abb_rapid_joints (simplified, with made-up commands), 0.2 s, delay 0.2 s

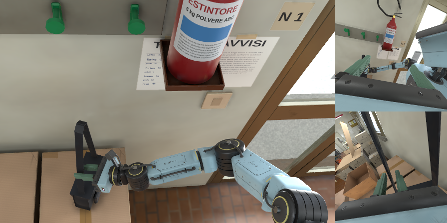R joints 11 47 -27 83 -19 -25 -96, 564 -463 1068, 91 -19 -36, -26 -95 -16, 24. L joints 67 31 -11 118 -58 72 -5, 304 92 1628, -12 -99 -7, -99 12 1, 110. Torso joints 550. Camera 432 -22 2224, -12 -51 -85, -99 2 13
T_ROB_R: MoveAbsJ [11.3,47.1,-26.6,83.4,-18.6,-25.0,-95.6], v10, fine, tool0;
T_ROB_R: g_MoveTo 23.8;
T_ROB_L: MoveAbsJ [66.8,31.3,-10.7,118.1,-58.5,71.9,-5.0], v10, fine, tool0;
T_ROB_L: g_MoveTo 110.0;
Set_torso [550.1];

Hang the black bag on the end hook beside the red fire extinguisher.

T_ROB_R: MoveAbsJ [12.9,46.1,-27.2,81.0,-18.7,-24.0,-95.9], v50, fine, tool0;
T_ROB_R: g_MoveTo 18.7;
T_ROB_L: MoveAbsJ [66.8,31.3,-10.7,118.1,-58.4,71.9,-5.1], v10, fine, tool0;
